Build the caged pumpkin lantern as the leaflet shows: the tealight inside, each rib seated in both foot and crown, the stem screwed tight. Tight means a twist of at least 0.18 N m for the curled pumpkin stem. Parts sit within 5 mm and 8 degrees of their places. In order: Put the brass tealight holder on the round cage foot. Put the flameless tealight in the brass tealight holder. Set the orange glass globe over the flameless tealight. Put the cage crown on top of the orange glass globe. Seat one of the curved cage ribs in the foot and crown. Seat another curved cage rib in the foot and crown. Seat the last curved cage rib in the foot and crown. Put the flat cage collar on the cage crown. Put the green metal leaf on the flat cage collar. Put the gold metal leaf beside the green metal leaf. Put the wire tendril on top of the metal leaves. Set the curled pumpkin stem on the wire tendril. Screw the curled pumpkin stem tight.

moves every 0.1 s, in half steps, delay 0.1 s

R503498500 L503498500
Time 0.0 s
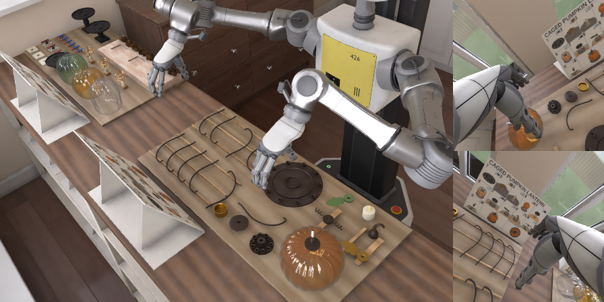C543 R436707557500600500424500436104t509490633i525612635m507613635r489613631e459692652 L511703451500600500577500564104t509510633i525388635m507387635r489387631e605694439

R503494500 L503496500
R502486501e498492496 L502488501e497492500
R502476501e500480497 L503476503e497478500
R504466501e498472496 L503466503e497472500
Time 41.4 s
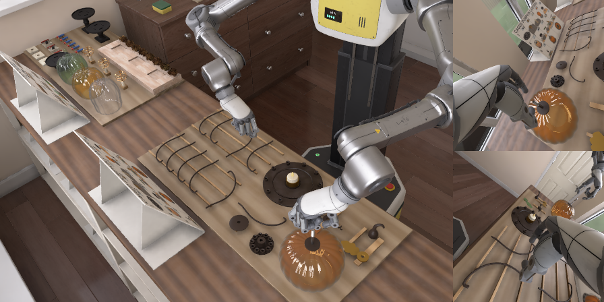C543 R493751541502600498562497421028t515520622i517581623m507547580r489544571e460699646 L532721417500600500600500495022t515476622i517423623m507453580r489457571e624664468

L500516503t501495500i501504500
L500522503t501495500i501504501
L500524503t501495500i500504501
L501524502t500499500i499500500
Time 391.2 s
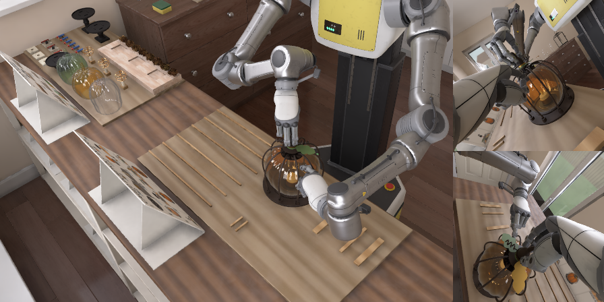C543 R527723499501600501478501402018t515530634i525566635m506564634r489544565e484716585 L536750471478581555531559425000t527415602i530383632m505456570r489459563e612703479

R499504496500564503500t503532487m500490495r500501497e536498462 Li501507502
R500504497500562503500t503533487i498487495e515472461 Li501506502
R499504496498550501500t503533487r500501498e493454467
R497502497500536500500t503533488m499490496e475438474 Li502505502
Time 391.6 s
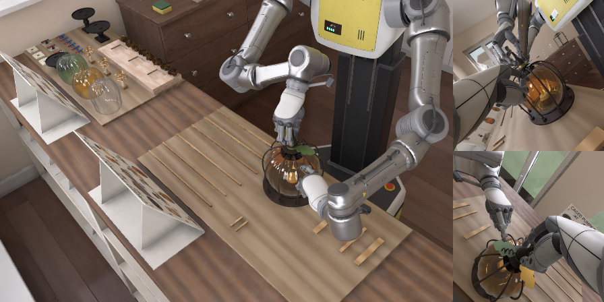C543 R527723499501600500438500422019t515530634i526566635m507564634r489545561e490715578 L536750470478581555531559425000t527415602i530383632m505456570r489459563e612703479

R499504498500520500500t503533488r500501499e479452484
R499504498t503533488 Li502504502
Rt503534488
R499502498500502500500t503534487 Li502504501
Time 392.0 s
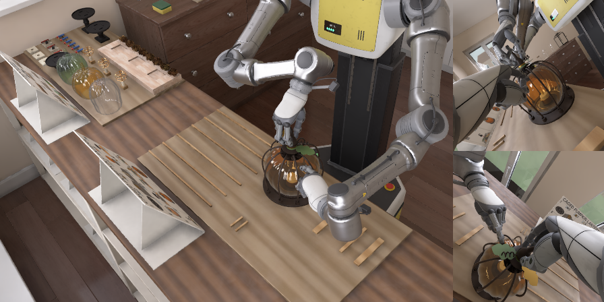C543 R527723499501600500429500430019t515529634i526565634m506564634r489546560e487707574 L536750470478581555531559425000t527415602i530383632m505456570r489459563e612703479

Rt503534487
Rt503534487m500490496
R499502498498498501500t503534487e490488501
R499502498498494501500t503534487e483480501 Li502503501
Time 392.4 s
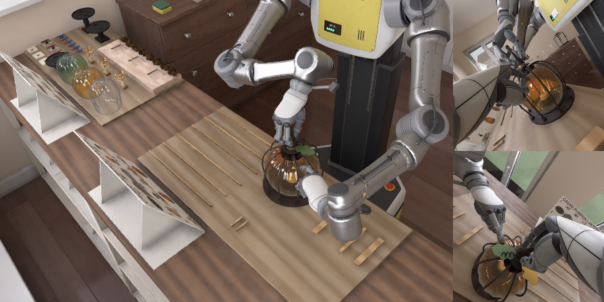C543 R527723499501600500429501430019t515529634i526565634m506564634r489546560e487706574 L536750470478581555531559425000t527415602i531382631m505456570r489459563e612704479

R499500498500492500500t503534487e483482504 L501506507
R502500499500490500500t503534487e483480504
R502500499499490498500t503534487e481478506 Li502503501
R502500499499492498500t503534487e481478506 L502506509i502503501
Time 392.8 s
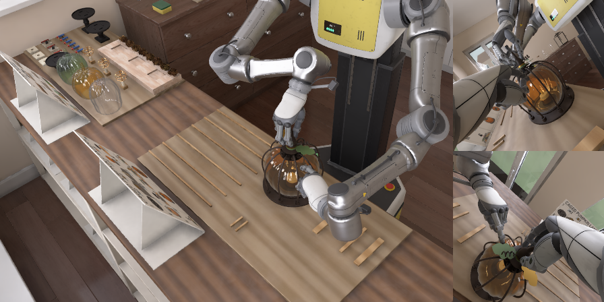C543 R527723499500600500434500425019t515530634i526565635m506564634r489546560e483702575 L536751470478581555531559425000t527415602i531382631m505456570r489459563e612704479

R502498499500492500500t503534487e483478504
R502498499500490500500t503534487m500490496e484478503
Rt503534487e490488503 L501506507i502503501
Rt503534487
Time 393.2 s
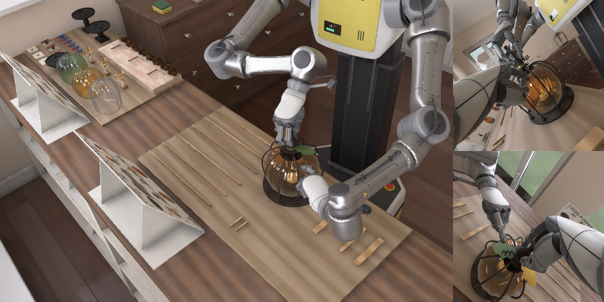C543 R527723498500600500438500421019t515530634i526566635m506564635r489546560e479697576 L536751470478581555531559425000t527415602i531382631m505456570r489459563e613704479

Rt503533487 Li502503501
Rt503533487
Rt503533487 L499504508i502502501
Rt503533487 L499496508
Rt503533487 L499488511
Rt503533487e494490500 L499476511
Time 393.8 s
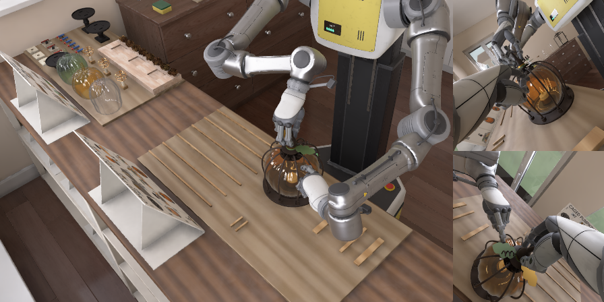C543 R527723498500600500439500421019t515530634i526566635m507565635r489546560e479697576 L536750470478581554531559425000t527415602i532383632m505456570r489459563e613704479

R504498502t503533487e492482499 L498468510i500498499
Rt502532488i497486495e490480501 L500472506i499498499
R501498504t502531488i497485495e490480501 L500482506498500501500i498498499
R500500506t501524492i498488496m500492497e490480501 L500492503
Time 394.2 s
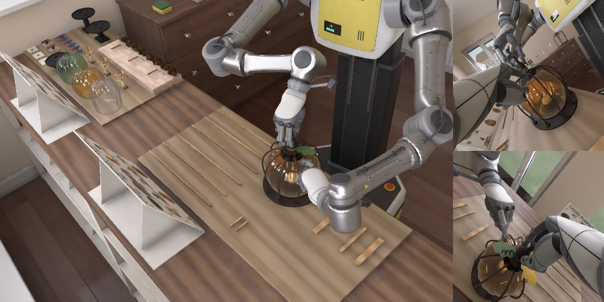C543 R528723498500600500439500421019t515531633i526567635m507565635r489546560e478694576 L536745472479582553531557424000t527415602i532383632m505456570r489459563e617703477

Rt501522493i498489496m500493497e493484501 Li499499500
R501498504t501523492i497488496m500492497
Rt501522493
Rt501522493
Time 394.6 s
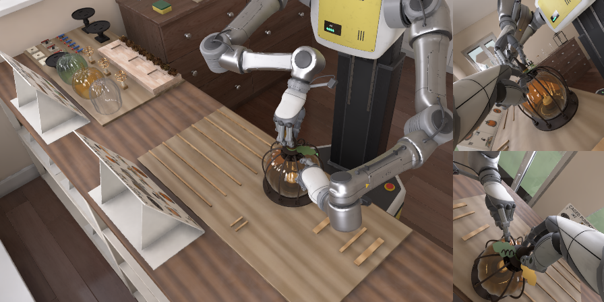C543 R528723498500600500439500421019t516532634i526568635m507566635r489546560e476690575 L535744471478582553531557424000t527415602i531381631m505456570r489459563e617702477

Rt501522493
Rt501522493m499492497
Rt501522493
R500500506500498500500t501522493
R501500507500496500500t501522493
R501500510500496500500t501523492i498487496m500491497
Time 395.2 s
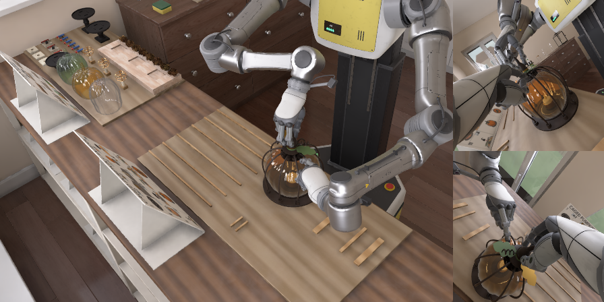C543 R528723499500600500440500420019t515532634i526568635m506566635r489546560e476690576 L535744471478582553531557424000t527415602i531381631m505456570r489459563e617702477

R501500507500496500500t501526490i498485495m500490496
R500500506t501529489i497484494m500488495
Rt502530488i497483494
Rt501530488
Rt501530488
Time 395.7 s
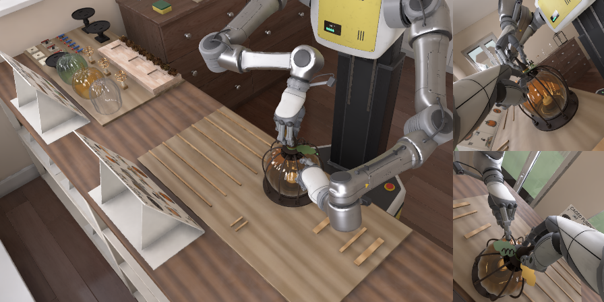C543 R528723499500600500441500419018t516532633i526568635m506566635r489546560e475690576 L535744471478582553531557424000t527415602i531381631m505456570r489459563e617702477

Rt501523492i498487495m500491496 L501494504
Rt500508498i499495499m500497499 L501482504
Rt500499500i499500500m500501500 L501470502
Ri499501500 L508460488500498500500
Rt500499500m500501500 L518456472500492500500
